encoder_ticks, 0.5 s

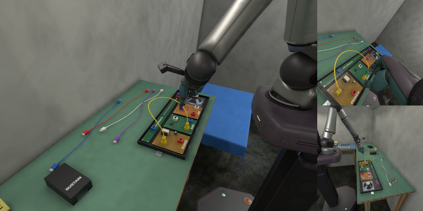R joints -26 25 1 122 128 -59 -29, 415 26 201, 12 -9 -99, 10 -99 10, 16, tips 15 25 124, 15 69 125, 6 44 74, -10 40 66, -21 39 60. Torso joints 802. Base. Camera 362 635 557, 19 -82 -53, -97 -25 4
1754,2328,2062,3435,3508,1378,1717,16,15,25,124,15,69,125,6,44,74,-10,40,66,-21,39,60,802,0,0,2048

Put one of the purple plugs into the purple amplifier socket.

1815,2302,2062,3465,3275,1594,1504,16,15,25,124,16,69,125,6,44,74,-10,40,66,-22,39,59,802,0,0,2048
